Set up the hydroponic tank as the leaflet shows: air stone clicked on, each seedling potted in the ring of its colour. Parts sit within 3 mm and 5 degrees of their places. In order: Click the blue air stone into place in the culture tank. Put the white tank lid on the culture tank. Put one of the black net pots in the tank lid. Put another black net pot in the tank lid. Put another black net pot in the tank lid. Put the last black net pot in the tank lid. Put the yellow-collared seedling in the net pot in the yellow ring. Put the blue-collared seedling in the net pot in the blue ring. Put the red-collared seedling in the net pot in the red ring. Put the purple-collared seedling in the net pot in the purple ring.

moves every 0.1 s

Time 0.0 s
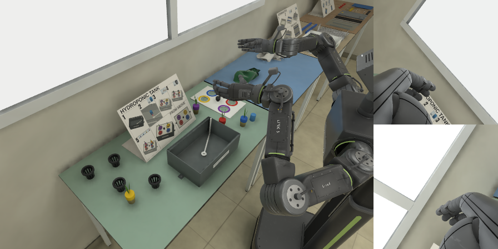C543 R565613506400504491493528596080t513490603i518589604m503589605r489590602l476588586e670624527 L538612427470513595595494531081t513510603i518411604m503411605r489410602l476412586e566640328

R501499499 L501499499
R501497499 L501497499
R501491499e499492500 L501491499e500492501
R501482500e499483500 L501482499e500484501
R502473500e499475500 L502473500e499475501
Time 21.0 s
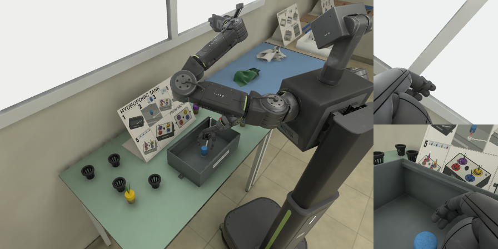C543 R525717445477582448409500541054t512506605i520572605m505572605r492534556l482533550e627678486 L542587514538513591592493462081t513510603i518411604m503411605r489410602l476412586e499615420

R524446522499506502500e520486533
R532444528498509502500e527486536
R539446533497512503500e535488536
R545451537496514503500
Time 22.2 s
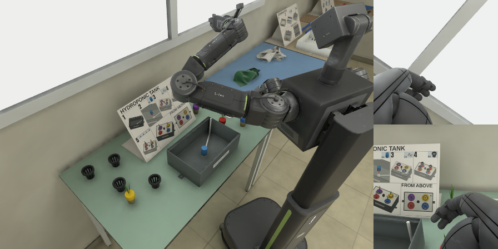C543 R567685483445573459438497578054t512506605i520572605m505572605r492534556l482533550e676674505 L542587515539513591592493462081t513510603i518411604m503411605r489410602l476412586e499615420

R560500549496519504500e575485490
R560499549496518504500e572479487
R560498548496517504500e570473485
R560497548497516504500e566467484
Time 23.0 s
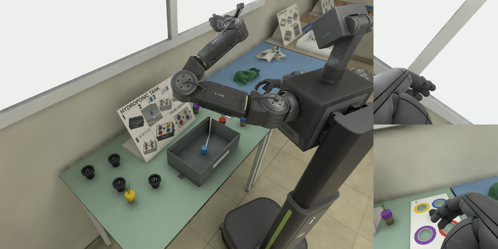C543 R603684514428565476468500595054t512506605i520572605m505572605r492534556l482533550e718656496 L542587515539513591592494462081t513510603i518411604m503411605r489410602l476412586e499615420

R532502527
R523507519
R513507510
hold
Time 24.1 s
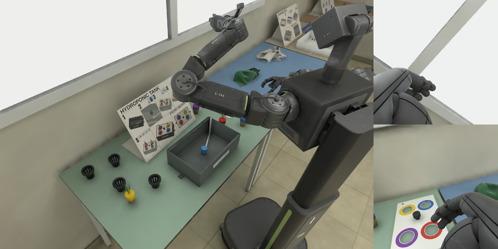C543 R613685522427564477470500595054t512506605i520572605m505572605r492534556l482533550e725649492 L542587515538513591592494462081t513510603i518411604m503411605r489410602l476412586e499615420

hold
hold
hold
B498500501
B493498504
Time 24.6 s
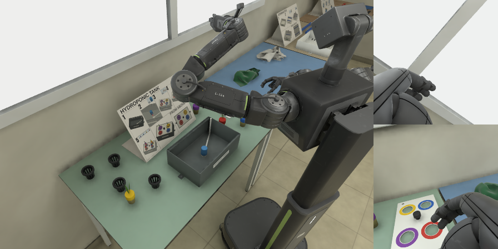C543 R612686522427564477470500595054t512506605i520572605m505572605r492534556l482533550e724649492 L542587515538514591592493462081t513510603i518411604m503411605r489410602l476412586e499615420

B489498506
R501498497500500500500
hold
hold
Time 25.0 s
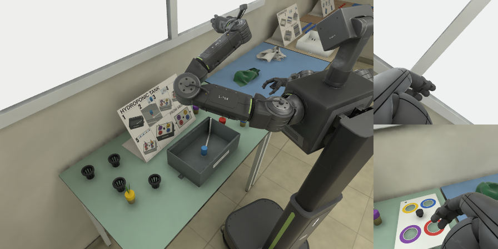C543 R613685518427564477469499595054t512506605i520572605m505572605r492534556l482533550e725649491 L544586510537513592593494463081t513510603i518411604m503411605r489410602l476412586e501615416

hold
hold
hold
hold
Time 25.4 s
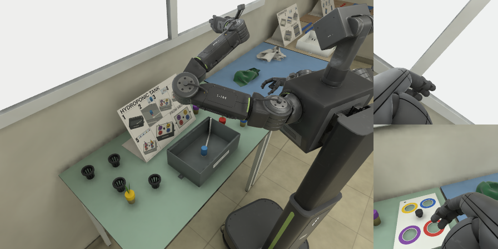C543 R612686520427564476469500595054t512506605i520572605m505572605r492534556l482533550e725649491 L542587512537514592593493463081t513510603i518411604m503411605r489410602l476412586e501615416

L501499497
Li499500500m500510501r500506501l500501500
Li497500500m500537490r500528499l501515506
Li496500500m501549469r501551479l504541500
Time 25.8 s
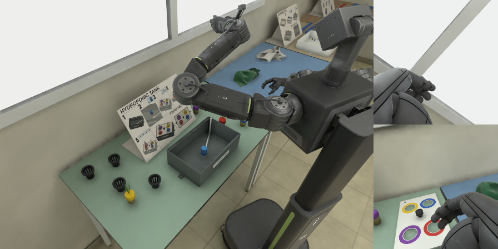C543 R613685519427565476469500595054t512506605i520572605m505572605r492534556l482533550e725649491 L543587511537514592593493463079t513510603i516411604m503427605r489421603l477417588e501615416

Li496500500m502535462r502546457l506552478
Lm501515472r499523461l504535462
Lm501503489r501505479l502512468
Lm500502494l500499485
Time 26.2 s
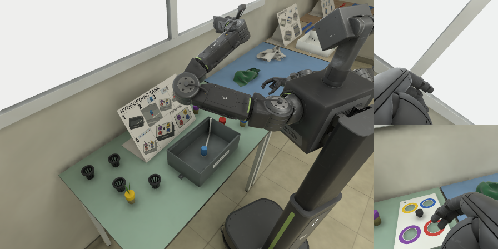C543 R613685519427564476469500595054t512506605i520572605m505572605r492534556l482533550e725649491 L543587511537513592593494463061t513511603i513411604m505463566r491466560l482468556e501615416

Lm500500496r501500498l500500495
L500500500r500500498l500500498
L499502506500500501500m500500499r500500496l500500498
L497507519499499502500r500500498e503512518
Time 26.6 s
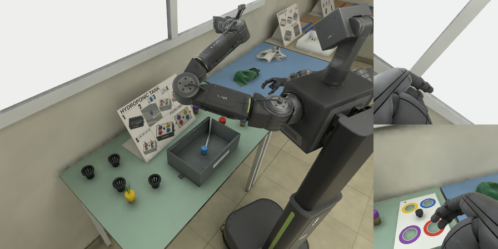C543 R613685519427564476469500595054t512506605i520572605m505572605r492534556l482533550e725649491 L542587512537514592593494463061t513511603i513411604m505463562r492467557l482467551e501615417

L494516537498498503500r500500498e508523534
L490531556497497505500e514537548
L487552572494495506500e523551557
L486578582490493506500e533567560
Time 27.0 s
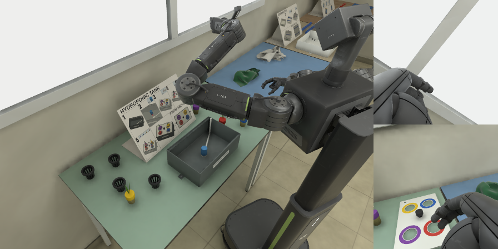C543 R613685519427565477469500595054t512506605i520572605m505572605r492534556l482533550e725649491 L540595527535518592594497465061t513511603i513411604m505463562r492467555l482467550e505624429

R500500499 L488607583485491507500e546582559
L493637577480490507500e560595551
L502664562474489508500e572600539
L513684541469490508500e581598524
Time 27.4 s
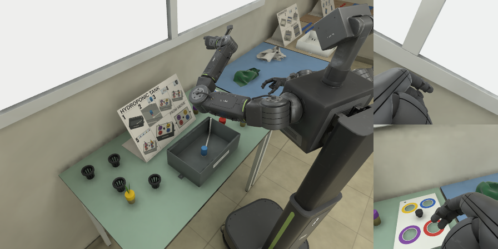C543 R613686520427565477469500595054t512506605i520572605m505572605r492534556l482533550e725649491 L536634553524538589597498474061t513511603i513411604m505463562r492467555l482467550e521651446

L523690517466492509500e584589510
L531682496465495509500e582575498
L535660480467498508500e573559491
L534627473472500506500e560542490
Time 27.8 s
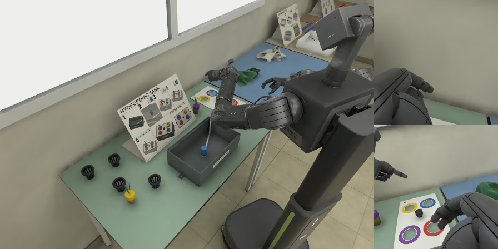C543 R613685519427565476469500595054t512506605i520572605m505572605r492534556l482533550e725649491 L544692556514570570598500481061t513511603i513411604m505463562r492467555l482467550e546677447

L527588475480501504500e542527491
L516549483488501502500e525514495
L507522491e512506499
Le504501501
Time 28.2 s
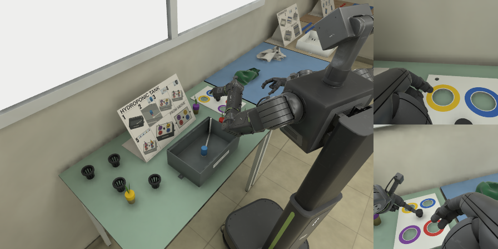C543 R613685519427564476469500595054t512506605i520572605m505572605r492534556l482533550e725649491 L551715550512582557598500480061t513511603i513411604m505463562r492467555l482467550e556684445

hold
hold
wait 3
L499498498
L499498497
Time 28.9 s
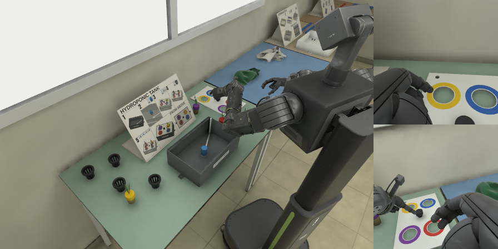C543 R613685519427564476469500595054t512506605i520572605m505572605r492534556l482533550e725649491 L551715549512582556598500480061t513511603i513411604m505463562r492467555l482467550e556684445

hold
hold
hold
L500506503t500499501i500506502
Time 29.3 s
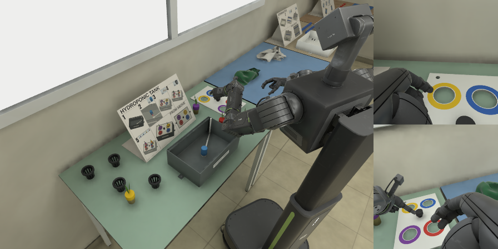C543 R613685519427564476469500595054t512506605i520572605m505572605r492534556l482533550e725649491 L551715549512582556598500480061t513511603i513411604m505463562r492467555l482467550e556684444

L502513508t500493501i500512501
L503521514t500488501i500515501e508488517
L504525517t500488501i500511500e507483521
L503525516i500503500e506480523
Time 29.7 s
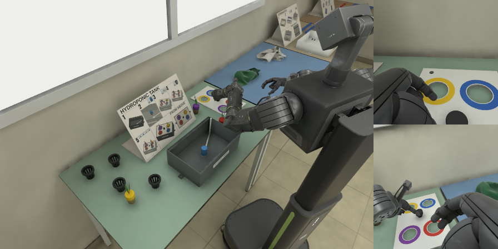C543 R613685519427564477469500595054t512506605i520572605m505572605r492534556l482533550e725649491 L552722554512582556598500480040t513498606i513427606m505463562r492467555l482467550e558682448

L502522514t500496499i500502500e507480522
L501517510t500496499e507482520
L501512508i501510499e508484517
L500507504t500501500i500501500
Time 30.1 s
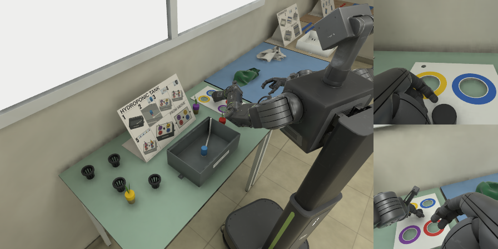C543 R613685519427564476469500595054t512506605i520572605m505572605r492534556l482533550e725649491 L552728558512582556598500480033t513493605i513433605m505463562r492467555l482467550e560676454

Lt500500499i500501500
Lt500499499i500495500
Li500497500
Lt500499500
hold
Lt500493500i500506500
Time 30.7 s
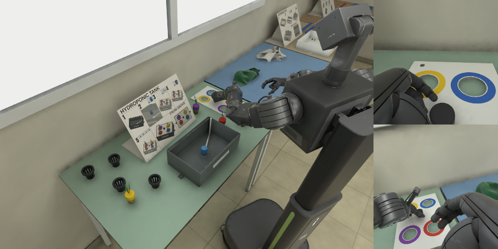C543 R613685519427564476469500595054t512506605i520572605m505572605r492534556l482533550e725649491 L553728558512582556598500480034t513492604i513429605m505463562r492467555l482467550e561675456

Lt500488500i500512500
Lt500488500i500512500
Lt500490500i500512500
Lt500491500i500510500
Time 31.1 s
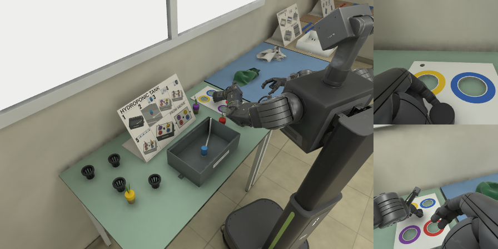C543 R613685519427564476469500595054t512506605i520572605m505572605r492534556l482533550e725649491 L553728558512582556598500480017t513481605i513441606m505464562r492467555l482467550e561675456

Lt500498499i500504499
Lt501491497i502510496m500500498r500500498l501500498
Lt501484495i502516494m500500497
Lr500500497l501500498
Lt501482495i502517495m500500497l500500498
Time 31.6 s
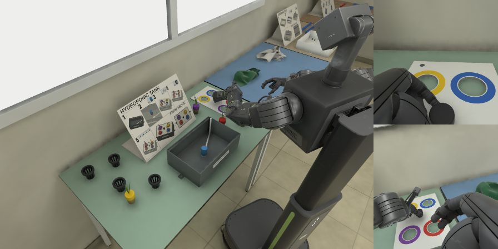C543 R613685520427564476469500595054t512506605i520572605m505572605r492534556l482533550e725649491 L553729558512582556598500480015t513481604i512443605m505463559r492467553l482467548e561675456

Lr500500498
Lm500500497r500500498l500500498
hold
Lm500500497r500500498l501499498
L499497498500499500500
L499490498m500500498r500499498l500499498e494497501
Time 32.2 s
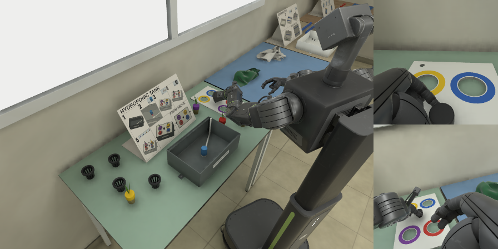C543 R613685519427564476469500595054t512506605i520572605m505572605r492534556l482533550e725649491 L552728558511582556598500480015t512481604i512443605m505463554r492467550l482466545e561675456

L499479498e487496500
L500464498e476493498
L499451496500502500500t502483496m500499499r500499499l500499499e470491497
L499438494500507500500e464491493
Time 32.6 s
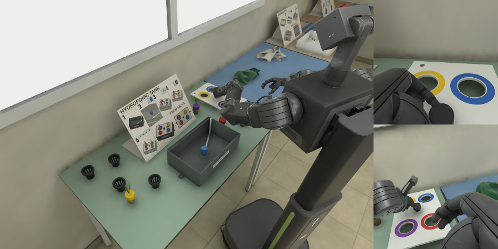C543 R613685520427564476469500595054t512506605i520572605m505572605r492534556l482533550e725649491 L552718558511582556598500480015t512481604i512443605m505463553r492465548l482465543e555674455

L497430491500513500500e460490489
L496426486500518500500e455489485
L493426479500521500500r499499499e452488481
L490435467500523500500e448490472
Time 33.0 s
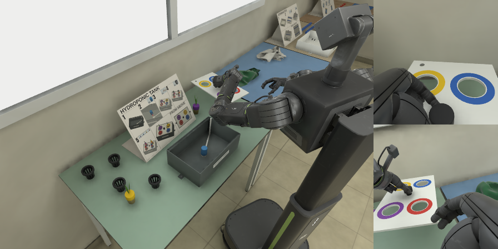C543 R613686519427564476469500595054t512506605i520572605m505572605r492534556l482533550e725649491 L551696554521582553593500463016t512481604i512443605m505462553r491465547l482465543e541671451

L487445455500525500500e446492462
L484461444500526500500e445494450
L483473438500527500500e447494442
L483483435500527499500e451492437
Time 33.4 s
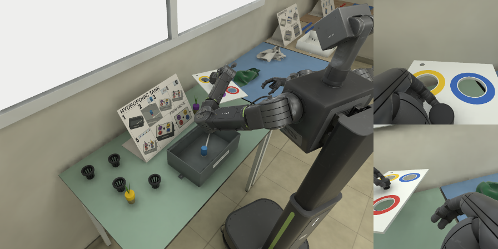C543 R613685519427564476469500595054t512506605i520572605m505572605r492534556l482533550e725649491 L547684537535582545579500439016t512481604i512443605m505462553r491464547l482465543e524669437

L483489435500527499500e455488434
L483493436500527499500e460483433
L483494437500527500500e464477433
L483495437500527500500e469472434
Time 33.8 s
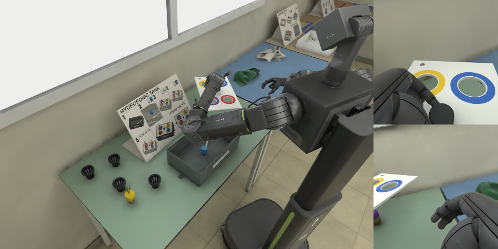C543 R613685519427564476469500595054t512506605i520572605m505572605r492534556l482533550e725649491 L542682517546582533558500419016t512481604i512443605m505462553r491464547l482465543e510665416

L483496437500527499500e474467435
L483497437500527499500
L483497437500527499500
L483498435500526499500
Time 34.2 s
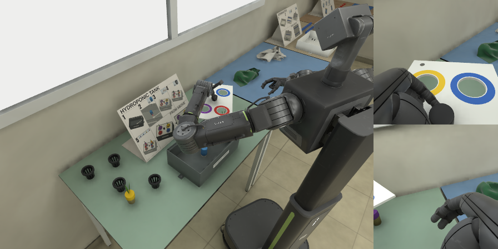C543 R612685519427564476469500595054t512506605i520572605m505572605r492534556l482533550e725649491 L536682496554582518532499405016t512481604i512443605m505462553r491464547l482465543e503654395

L483497434500526499500
L482498432500526500500t504482495r500499500
L482498430501526500500
L482499429501525500500
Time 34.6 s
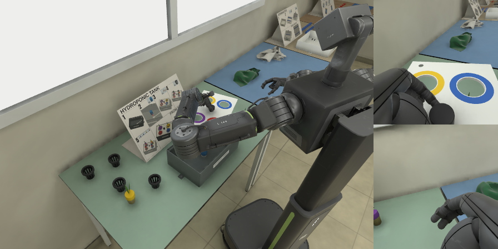C543 R612685519427564476469500595054t512506605i520572605m505572605r492534556l482533550e725649491 L531682474557582502505499400016t513481604i512443605m505462553r491464547l482465543e501640378

L482500429501523499500
L482503431500520499500
L483507434500517499500
L486515444500512500500
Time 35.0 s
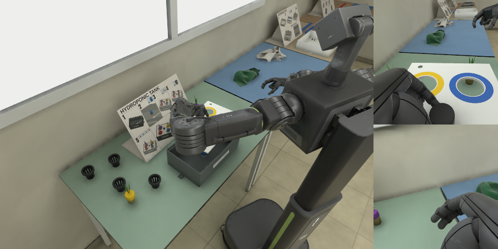C543 R612685519427564476469500595054t512506605i520572605m505572605r492534556l482533550e725649491 L525684452556582490483500401016t513481604i512443605m505462553r491464547l482465543e504622367

L489523456t501483495
L493526471
L496525483
L498517492
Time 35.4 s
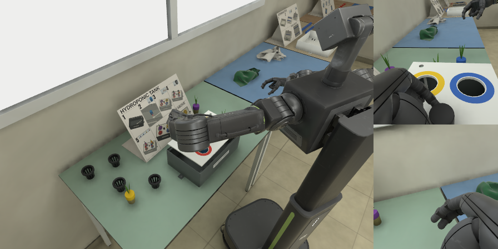C543 R612685519427565476469500595054t512506605i520572605m505572605r492534556l482533550e725649491 L523693443556582489480500402016t513481604i512443605m505462553r491464547l482465543e505618365

hold
hold
hold
hold
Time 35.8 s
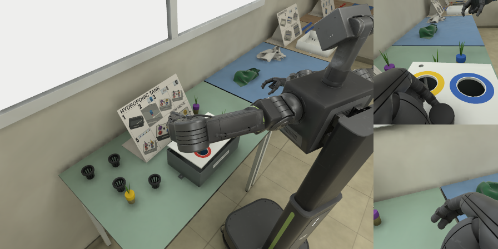C543 R612685519427565476469500595054t512506605i520572605m505572605r492534556l482533550e725649491 L522694443556582488479500402016t513481604i512443605m505462553r491464547l482465543e505619365

hold
hold
L502499499
L502499500
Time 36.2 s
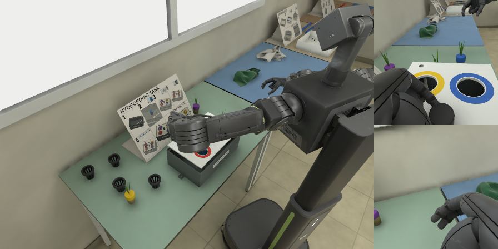C543 R612685519427565476469500595054t512506605i520572605m505572605r492534556l482533550e725649491 L522694443556582488479500402016t513481604i512443605m505462553r491464547l482465543e505619365

hold
hold
hold
L501501499500501499500
